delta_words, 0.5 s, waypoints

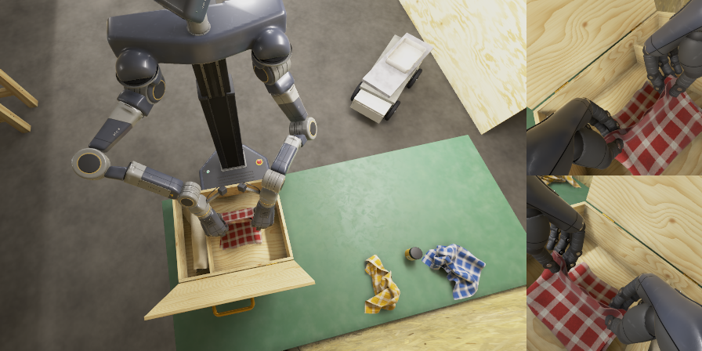R -160 1114 259, 14 97 22, 41 14 -90, 0, tips 16 43 123, 20 58 126, 4 56 125, -13 50 121, -28 52 109. L -35 1114 280, -20 97 16, 9 -15 98, 0, tips 17 -44 122, 22 -58 126, 5 -57 125, -12 -52 122, -28 -53 109. Base. Camera 2060, 0 92 39, 100 0 0

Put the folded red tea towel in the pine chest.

R right 6 down 30 near 33 tipaway 5 tipleft 1t502516493i500486495m500495498r500501500 L right 6 down 30 near 32 tipaway 5 tipleft 1t501486494i499513495m500505498r500500500l500500500 B500500500
